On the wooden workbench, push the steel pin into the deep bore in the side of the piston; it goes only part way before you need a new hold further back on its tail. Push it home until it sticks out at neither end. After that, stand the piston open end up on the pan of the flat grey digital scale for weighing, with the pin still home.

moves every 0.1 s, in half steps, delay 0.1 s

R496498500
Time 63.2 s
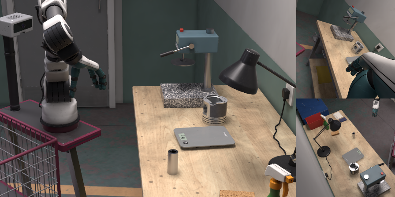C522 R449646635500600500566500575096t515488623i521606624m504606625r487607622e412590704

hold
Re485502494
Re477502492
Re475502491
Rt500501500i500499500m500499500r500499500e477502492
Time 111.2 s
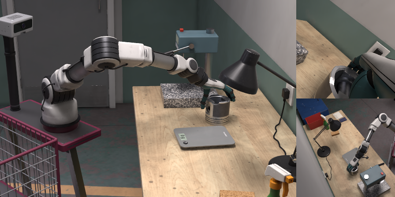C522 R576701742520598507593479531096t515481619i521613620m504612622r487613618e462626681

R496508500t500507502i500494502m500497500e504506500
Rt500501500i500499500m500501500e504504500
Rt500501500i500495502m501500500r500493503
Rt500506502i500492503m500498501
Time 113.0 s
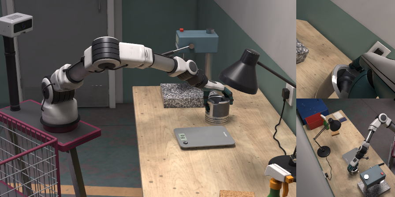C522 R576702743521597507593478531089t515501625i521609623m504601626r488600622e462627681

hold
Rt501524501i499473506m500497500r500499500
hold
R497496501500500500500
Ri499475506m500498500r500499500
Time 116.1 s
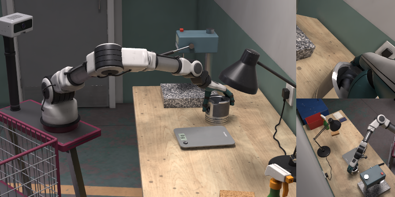C522 R576703742513599505591486540096t515486622i521613620m504606625r487607621e465632679

Rt500501500m500494500r500494500
Rt500501500m500494500r500495500
Rt500499500m500495500r500495500
Rt500504501i500495502m500499500r500501500
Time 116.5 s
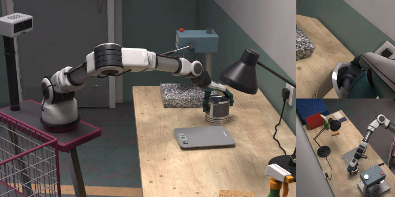C522 R576703742513599505590486540096t515487622i521614620m504601625r488601621e465632679

Rt500518504i500488504m500495501r500501500
Rt501532504i500481505m500491501r500502500
Rt501533502i500480505m500489500
Rt500532502i500479506m500485499r500498500
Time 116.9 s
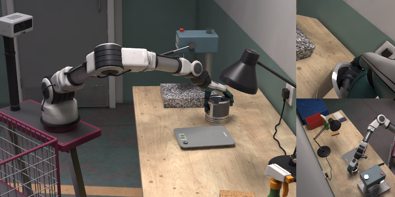C522 R576703742513599505590486540090t516498625i521609621m504598626r487601622e465632679

Rt500530502i500476507r500495500
hold
Ri500476507m500491500r500495501
hold
hold
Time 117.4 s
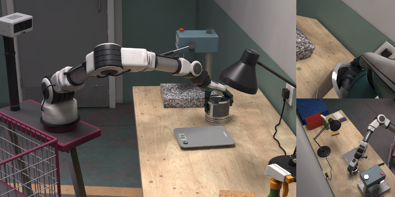C522 R576703742514599505590485540092t516497625i521613621m504594626r487599622e464632679

R497496501
R497492501
R497488501
R497484501
R497478501
R497474501
R497472501i499473507
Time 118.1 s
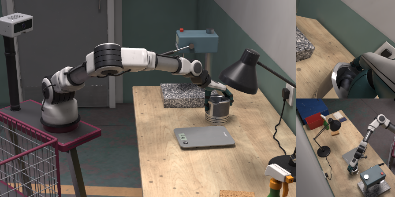C522 R576702742513599505590486540091t516497625i521611622m504596626r487599622e464631679

R497472501i499472507m500489499
Ri499475506
R496480500
Rt499531501i500480504m500485498
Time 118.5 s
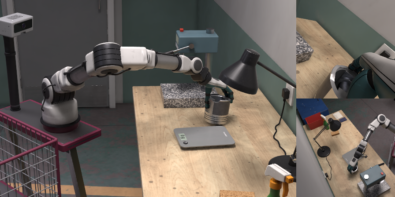C522 R576699742514599505590486540089t516498626i520606624m504598626r487599622e464631679

hold
hold
R496494500
R496500500
R498506499
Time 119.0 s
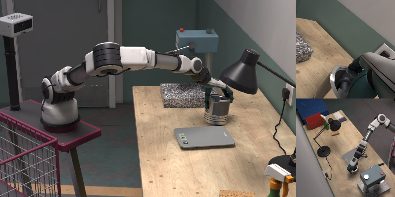C522 R576700742514599505590485540087t516499626i520605624m503598626r487598622e464631679

R498510499t497529501i501482504m501484499r501496501
R497512501
R497512501t498523502i501487504m501489500r501497500
Rt500508501i500496501m500496500r500499500
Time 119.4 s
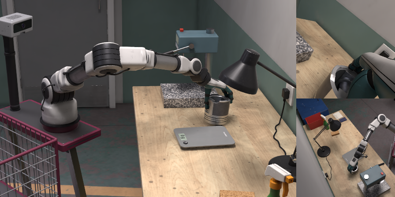C522 R576700742515599506590484540089t515498625i520606624m504598626r488598622e463631679

Rt501499500i499500500m500501500r499501500
Rt501498500i499501499m499503500r499503500
Rt501498500i500504497m500506500r500506500
Rt499487493i501511492m500517494r500514495
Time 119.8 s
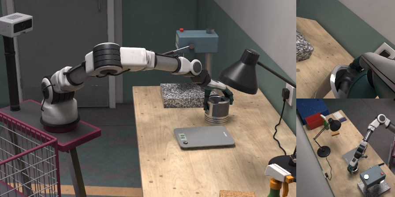C522 R576701742514599506590485540096t516490624i519609622m503600626r487600622e464631679

Rt499485492i501513491r501513495
Rt499486491i501510494r500511495
Rt499490493i501500500
Rt499491494i501495505
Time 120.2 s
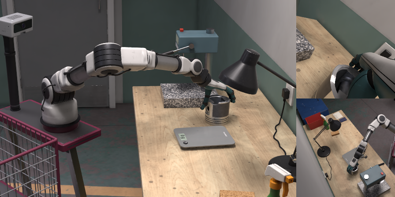C522 R576702742513599505590486540096t515474615i521621614m504615620r487615617e464631679

Rt500501500i500495504
Rt502505504
Rt502507505
Rt501505503
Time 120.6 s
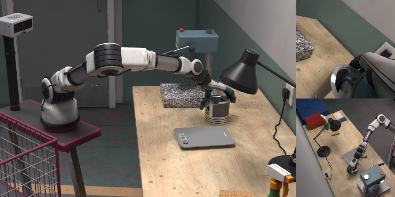C522 R576702742513599505590486540096t516474615i521615619m504616620r487616616e464631679

Rt501504501
Rt500502501
Rt499501500
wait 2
R495502497504512493500t499502501i500498501r500498501
R493506496507522488500t500509503i500494502m500497500e483430548
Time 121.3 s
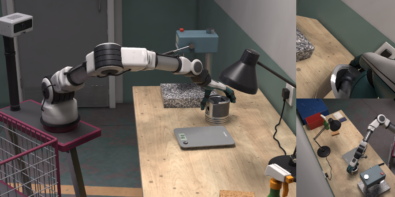C522 R576702742513599505590486540096t515478617i521615619m504616620r487616616e464631679

R491500500506516489500t500502501i500498501m500499500e488442543
Rt500508503i500495502m500497501e497480519
Rt500514504i500492503m500496502
Rt500518504i500490503m500495501r500496503
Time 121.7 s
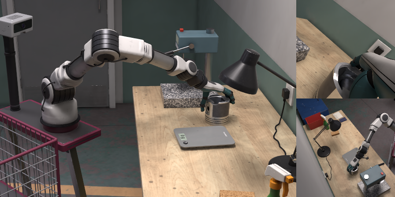C522 R575703742520598507593479530096t515483619i521612620m504614620r487614617e462621686

Rt500514503i500491503m500496501
R496498500t501518502i500488503m500495501
Rt501517502i500487503m500496501
Rt501517501i500484504m500494502r500497501
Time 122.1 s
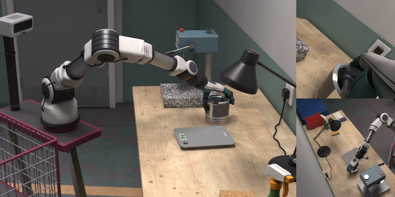C522 R575703742520598507593479530093t515500624i521607622m504608621r487610620e462621686

Ri500484505
Ri499483505m500495502
Rt501513500i499481504r500498501
Rt501517501i499477505m500493502r500495501
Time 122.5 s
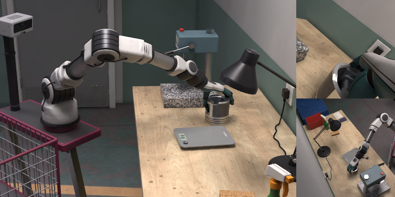C522 R575703742520598507593479530086t515505624i521607622m504605623r487608621e462621686

hold
Rt501518501i500479505r500497500
hold
hold
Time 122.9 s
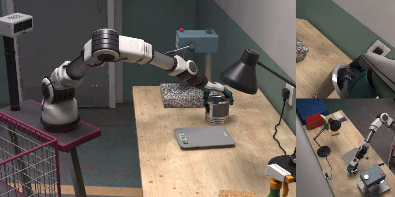C522 R576702742521598507593478530086t515504625i521606623m504604624r487603622e462621686

R494498499
R496494500t501520500i499477505r500495501
R496490500
R496486500
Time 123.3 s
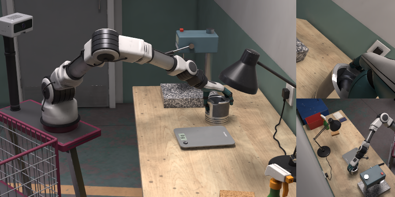C522 R576702742520598507593479530087t515502625i521607623m504603625r487602622e461621686

R494482499t501522500m500497500r500499500
R496476500
R496478500
R497480501t501523501i500482504
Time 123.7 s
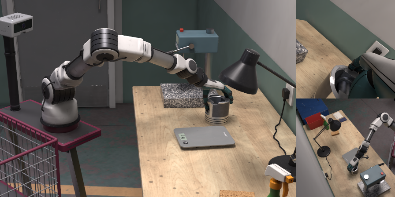C522 R575700742520598507593479530086t515501625i521603624m504601625r487602622e461620686

R496480503
hold
Rt501525500i499484503m500499500
hold
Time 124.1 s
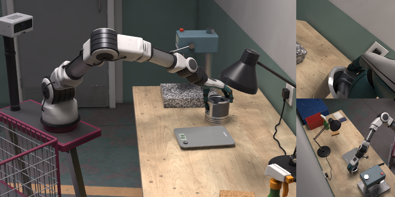C522 R575699742520598507593479530087t515500625i521603625m504601625r487602622e460620686

hold
R497492501
R497498501
R496500500
R496502500t501518501i500488503
Rt500506500i500496501m500499500r500499500
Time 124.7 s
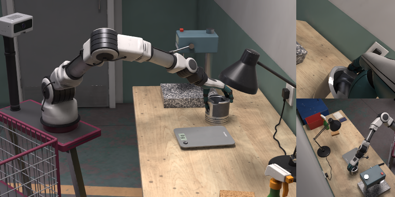C522 R575699742521598507593478530087t515501625i521604624m504602624r487602622e460620686

Rt500499500i500501500m500501500r500501500
Rt500497500i500502500m500503500r500503500
Rt500496500i500504499m500506500r500504500
Rt500483495i500512494m500515494r500511495
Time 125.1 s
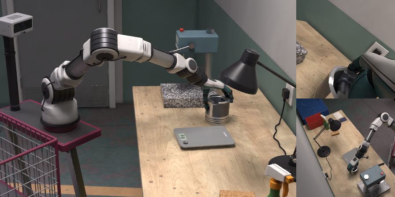C522 R575700742520598507593479530093t515497625i521608624m504604625r487604622e461620686

Rt499480492i500515490r500513493
Ri500511492r500510495
Rt500492496i500502497r500505497
hold
